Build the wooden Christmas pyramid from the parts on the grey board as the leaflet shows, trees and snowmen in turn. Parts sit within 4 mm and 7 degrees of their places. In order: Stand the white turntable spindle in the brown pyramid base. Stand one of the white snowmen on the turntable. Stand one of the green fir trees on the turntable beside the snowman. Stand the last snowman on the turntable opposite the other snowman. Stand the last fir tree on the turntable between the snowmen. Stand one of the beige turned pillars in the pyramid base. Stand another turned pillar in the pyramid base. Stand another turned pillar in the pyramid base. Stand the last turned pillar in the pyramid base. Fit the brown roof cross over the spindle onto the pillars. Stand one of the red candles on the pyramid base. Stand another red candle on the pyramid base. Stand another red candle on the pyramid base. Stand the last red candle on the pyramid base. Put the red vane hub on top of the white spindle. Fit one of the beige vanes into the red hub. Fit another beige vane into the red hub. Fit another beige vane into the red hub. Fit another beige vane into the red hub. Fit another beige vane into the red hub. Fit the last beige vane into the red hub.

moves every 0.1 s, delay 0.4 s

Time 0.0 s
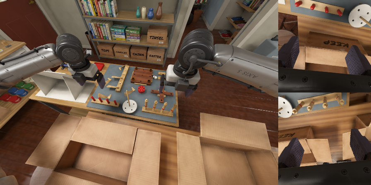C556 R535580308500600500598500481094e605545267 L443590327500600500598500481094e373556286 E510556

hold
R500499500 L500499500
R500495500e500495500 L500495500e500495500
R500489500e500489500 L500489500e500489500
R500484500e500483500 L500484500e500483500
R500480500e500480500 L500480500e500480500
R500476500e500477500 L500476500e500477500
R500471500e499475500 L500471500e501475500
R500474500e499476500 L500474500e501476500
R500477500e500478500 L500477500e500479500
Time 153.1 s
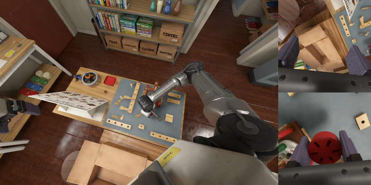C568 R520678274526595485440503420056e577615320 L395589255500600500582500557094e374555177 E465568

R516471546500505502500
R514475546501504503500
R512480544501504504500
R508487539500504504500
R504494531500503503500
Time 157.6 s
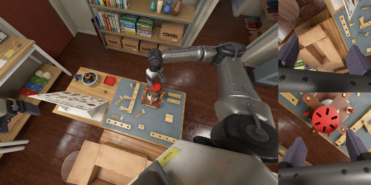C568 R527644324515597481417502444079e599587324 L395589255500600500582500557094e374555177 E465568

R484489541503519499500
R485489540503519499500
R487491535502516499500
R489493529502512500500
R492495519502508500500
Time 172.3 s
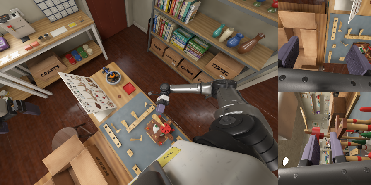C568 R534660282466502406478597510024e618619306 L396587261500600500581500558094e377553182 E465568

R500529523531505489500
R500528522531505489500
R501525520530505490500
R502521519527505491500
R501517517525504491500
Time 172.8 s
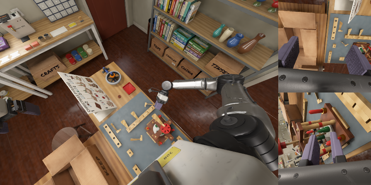C568 R534676293464558427500578562024e620612309 L396587261500600500581500558094e377553182 E465568

R500515514522504492500
R500511511519503494500
R501508509515502495500
hold
R500501501503501499500
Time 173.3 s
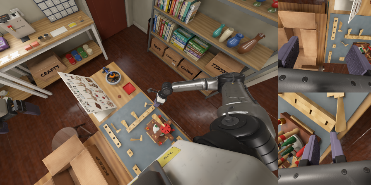C568 R534687302471588462515543589024e620610311 L396587261500600500581500558094e377553182 E465568

hold
R500500500500500500500
hold
hold
R499507499499500500500
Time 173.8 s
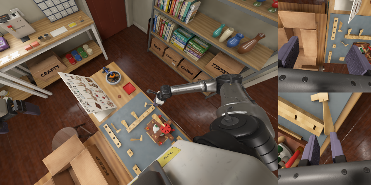C568 R534690305476596483521522595024e619612310 L396587261500600500581500558094e377553182 E465568

R498513499
R496518498498500500500
R496518498
R495516497
R497513497
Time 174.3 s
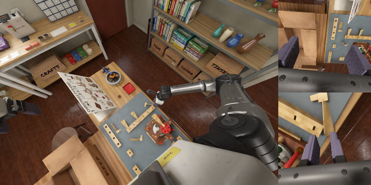C568 R534692305476595482520523595024e619613310 L396587261500600500581500558094e377553182 E465568

R498508498
hold
hold
hold
R500500500500500500476
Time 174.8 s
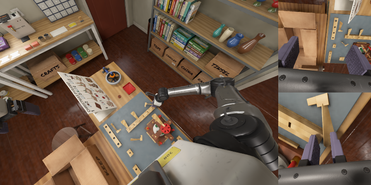C568 R532700304476595481520524595024e616618309 L396587261500600500581500558094e377553182 E465568

hold
hold
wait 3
R501501500
hold
R500500498
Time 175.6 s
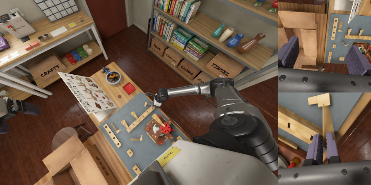C568 R531700304476595481520524595008e615619308 L396587261500600500581500558094e377553182 E465568

R500490500
R501482503500501500500
R499476500498502501500
R500484499e503490505
hold
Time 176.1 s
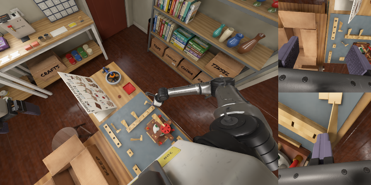C568 R531698303476595480520525595000e616618309 L396587261500600500581500558094e377553182 E465568

R500500500499500500500
hold
hold
R499490504500501500524
R497478509499503500500
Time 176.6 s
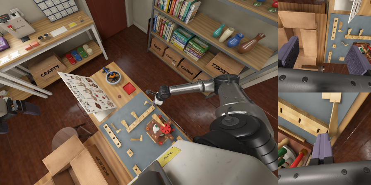C568 R532691304475595480522526594000e618614311 L396586261500600500581500558094e377553182 E465568

R493464514498506499500
R489456513497508499500
R483452508496509499500
R479454500495510499500
R472462489494510498500
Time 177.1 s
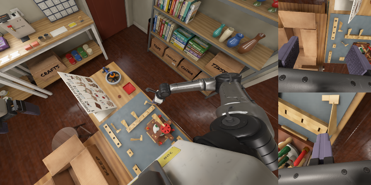C568 R531685306475594479525527593000e618612312 L396586261500600500581500558094e377553182 E465568

R467471480493509498500
R461482471492508497500
R459491466491507497500
R457501464490505496500
R456507465489503496500
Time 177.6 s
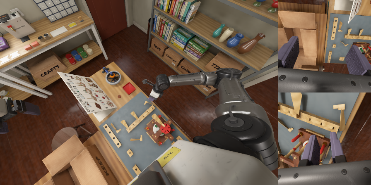C568 R520663306474593476541534585024e615608316 L396587261500600500581500558094e377553182 E465568

R455513468489502495500
R454517470489501495500
R454521474489500494500
R454523478490499494500
R454526481491498495500
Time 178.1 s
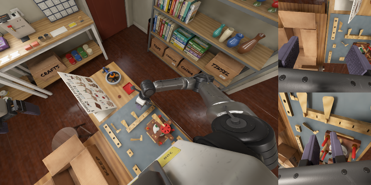C568 R501661291477590464550543575024e593623318 L396586261500600500581500558094e377553182 E465568

R454528482492498496500
R455530482493499496500
R456531482495499497500
R459532482496499498500e453506480
R464530483497499498500
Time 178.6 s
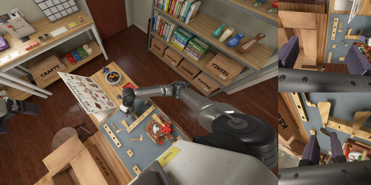C568 R475673276487583446555551566024e565636312 L396586261500600500581500558094e377553182 E465568

R472525487
R480518490
R490510495
R496504498
hold
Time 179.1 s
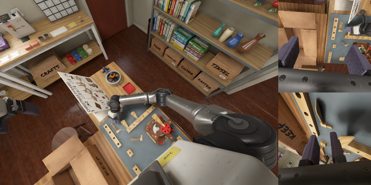C568 R454689267493579439557554563024e540640301 L396586261500600500581500558094e377553182 E465568

hold
R500504497502500498500
R499509494504500497500
R498513490504500497500
R498515489503500498500
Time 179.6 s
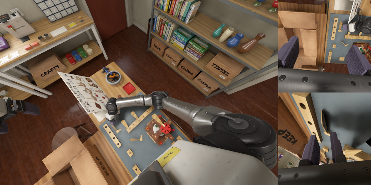C568 R450692265493579439556554563024e534641297 L396586261500600500581500558094e377553182 E465568

R499515488
R499513490501500499500
R499507494
hold
hold
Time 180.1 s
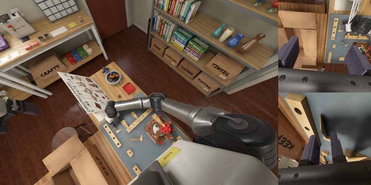C568 R450698261496582443559548565024e531641294 L396586261500600500581500558094e377553182 E465568

R500500500
R500500500500501500476
hold
R501500500500500500500
R500500500
hold
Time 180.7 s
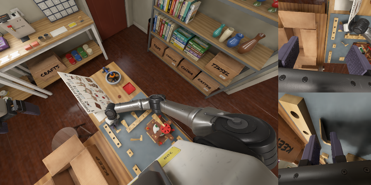C568 R449701259496583444559547566024e530642292 L396586261500600500581500558094e377553182 E465568

hold
R500498500
R500490500
R501480501500501502500
R504471506498503506500
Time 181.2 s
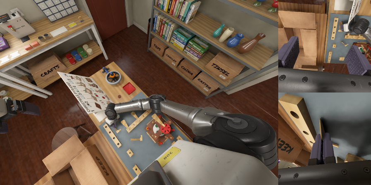C568 R450701259496583444559547565001e530642292 L396586261500600500581500558094e377553182 E465568

R509466511497505510500
R517464518496507513500
R524463524495508515500
R530464528494508516500e560498520
R533465530495508517500
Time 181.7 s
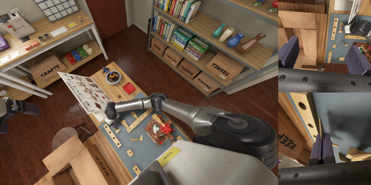C568 R450693260492582443558550564001e534642295 L396586261500600500581500558094e377553182 E465568

R535467530495508517500
R537468529494508517500
R539468527494508517500
R540468526495509517500
R540469523495509517500
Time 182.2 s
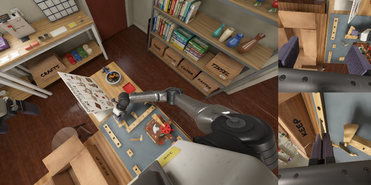C568 R462675272464572440551569552001e560642305 L396586261500600500581500558094e377553182 E465568

R540470520494509517500
R540470517494509518500
R541470514495509518500
R540471510495509517500
R540473506495509517500
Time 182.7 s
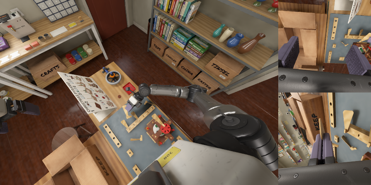C568 R482658286437552442535585539001e592636305 L396586261500600500581500558094e377553182 E465568

R540474502495509518500
R540476498495509518500
R540478494495509517500
R541481489495509517500
R542485484495508517500
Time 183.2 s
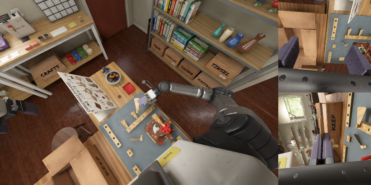C568 R502643292417525450512596527001e620627296 L396586261500600500581500558094e377553182 E465568

R543491480495508517500
R543498475495508517500
R543505471495508516500e501502412
R539512471496507513500e493502419
R533517474497505510500e486502432
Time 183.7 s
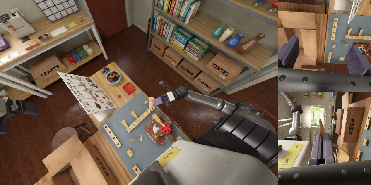C568 R523632288408495462487597519001e638623269 L396586261500600500581500558094e377553182 E465568

R525518479498503506500e484503449
R517516484499502504500
R509510491
hold
hold
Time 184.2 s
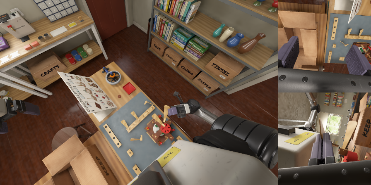C568 R543635275408470475466593515001e638624230 L396586261500600500581500558094e377553182 E465568

hold
hold
hold
R500501500499500501500
R500503500499500502500
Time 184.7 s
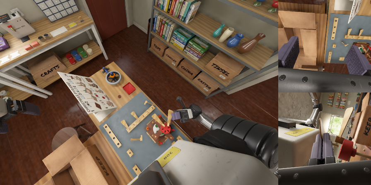C568 R548639271409467476463592514001e636624221 L396586261500600500581500558094e377553182 E465568

R500504501499500502500
R500503501499499502500
R500503501499499502500
R500504500499500501500
R500504500
R500503500
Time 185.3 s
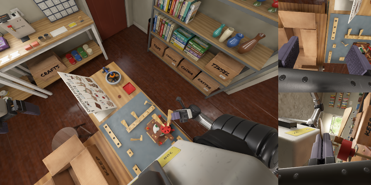C568 R548640271409465477461591513001e635625221 L396586261500600500581500558094e377553182 E465568

R500503500
R500504500
hold
hold
hold
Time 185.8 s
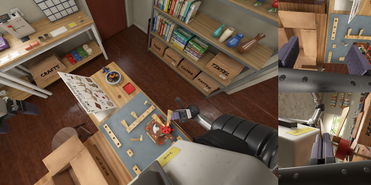C568 R548642271410463477459591512001e634626222 L396586261500600500581500558094e377553182 E465568

R501501499500500501500
R501503497501500502500
R501504496502500503500
R501505497502500503500
R501506498
R500507499500499501500
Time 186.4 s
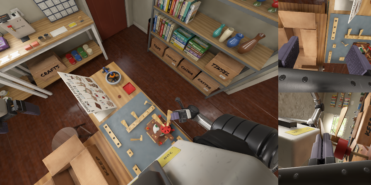C568 R548643271410462477459590512001e633627222 L396586261500600500581500558094e377553182 E465568

R497504501500495500500
R494501503500489500500
R491500504501483500500
R487500504500478500500
R485500504500474500500
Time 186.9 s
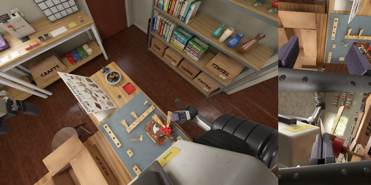C568 R548646270412459476456589514001e631629221 L396586261500600500581500558094e377553182 E465568

R484500503500473500500
R484500501500473500500
R484500500500473500500
R484500498501473500500
R484500497501473500500
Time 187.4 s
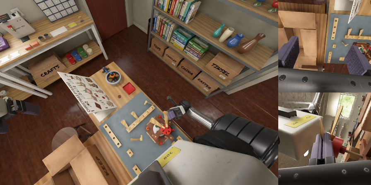C568 R543646271424459450453588499001e630635240 L396586261500600500581500558094e377553182 E465568

R485500494500473500500
R485500494500473500500
R486500492500474500500
R486500491500474500500e468508531
R488500489500473500500e469502537
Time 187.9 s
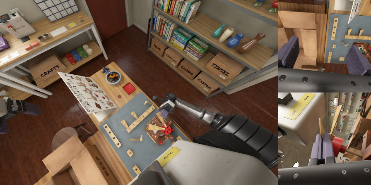C568 R535646271456459420459588478001e619643263 L396586261500600500581500558094e377553182 E465568

R489500489501473500500e469499540
R490500487501473500500e467498536
R491500486500474500500e465497532
R493500486500475500500e464494532
R494500487500476500500e464490536
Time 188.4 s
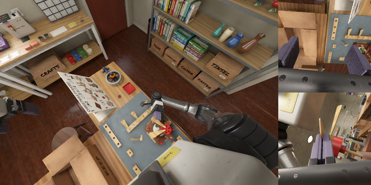C568 R528646266498459409474588461001e603648279 L396586261500600500581500558094e377553182 E465568

R497500489500480500500e469488532
R498500493501487500500e477489524
R500500497501496500500e490490516
R500500501500503500500e501492510
R501500503500504500500e504495505
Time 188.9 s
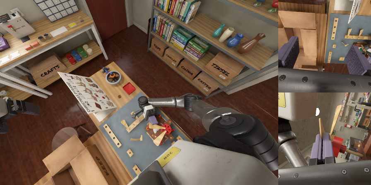C568 R524646260539459418494588453001e585645296 L396587261500600500581500558094e377553182 E465568

hold
hold
hold
R500500500500500500515
hold
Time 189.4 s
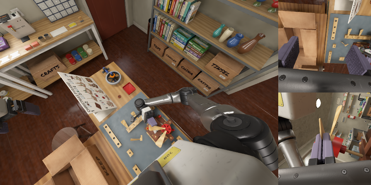C568 R523646258546459421498588453001e580641304 L396587261500600500581500558094e377553182 E465568

hold
hold
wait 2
R499501501
R496504507
R491508515501500500500e489497507
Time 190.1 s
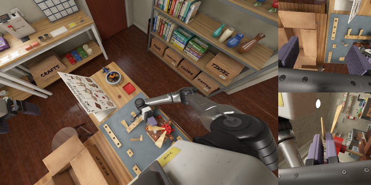C568 R523646259546460421497588453013e580641304 L396587261500600500581500558094e377553182 E465568

R489510517505500500500e486494512
R489511515509499500500e486492513
R491512507514498499500e488492511
R490514500517498499500e487489513
R488518492522498499500e483487515
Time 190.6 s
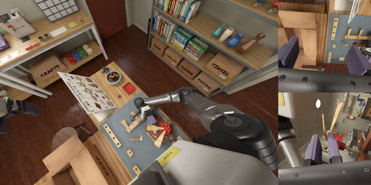C568 R522648261545460420497589454016e578640305 L396587261500600500581500558094e377553182 E465568

R484523487526498499500e480490512
R481527481529497499500
R479531477531496499500
R478532475532496499500
R477533475532497500500
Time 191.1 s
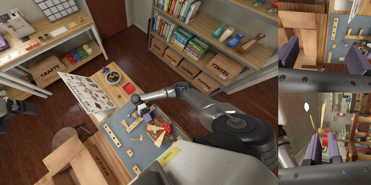C568 R516655264547481414500598478016e570635312 L396587261500600500581500558094e377553182 E465568

R477532476532497500500
R477531477532496499500
R478530480532496499500
R479529481532496499500
R480527484531497500500
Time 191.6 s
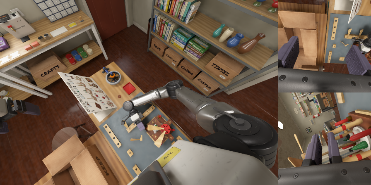C568 R505671252553526419501595531016e556635312 L396587261500600500581500558094e377553182 E465568

R481523487530497500500e458495484
R485519490527497500500e461494484
R488515492524497499500
R491512494520497499500
R494508496515498500500
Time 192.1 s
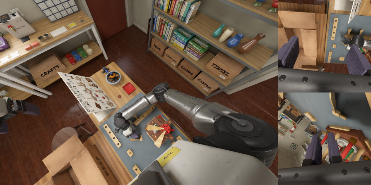C568 R494686242558564449498563577016e535634306 L396587261500600500581500558094e377553182 E465568

R497504499508499500500
hold
R500500500
hold
hold
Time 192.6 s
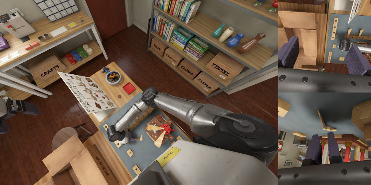C568 R488693238560577481494529596016e519632298 L396586261500600500581500558094e377553182 E465568

hold
R504505499501500500508
R508510498501500499500
R512514497501500498500
R512515497
R511514497
R509511497
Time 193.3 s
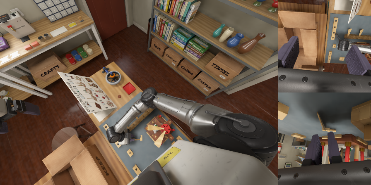C568 R489694238561578483493526596016e519632297 L396586261500600500581500558094e377553182 E465568

R505507498
hold
hold
hold
R500499500501499500476
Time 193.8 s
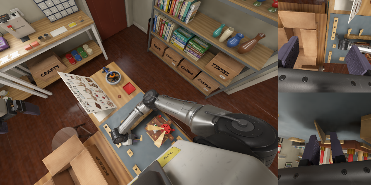C568 R494701236562577484494525597024e522636295 L396586261500600500581500558094e377553182 E465568

hold
R500500500500500500500
hold
hold
hold
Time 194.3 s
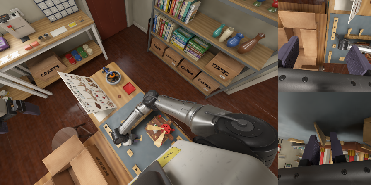C568 R495702236562577485493524597024e522636295 L396586261500600500581500558094e377553182 E465568

hold
hold
R500496501
R500487501499500501500
R500480503495502503500
